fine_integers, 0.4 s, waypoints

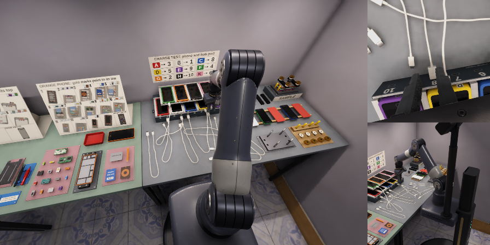R 574 -138 90, -1 0 -100, -9 100 0, 23. Base. Head -11 52. Camera 15 139 735, 60 -12 -79, -19 -98 0
57426,-13818,9011,1467,-31317,-6,2332,0,0,0,-1898,9088

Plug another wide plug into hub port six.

50206,-23140,5122,6464,-30685,-94,2407,27,0,2,-1909,9083
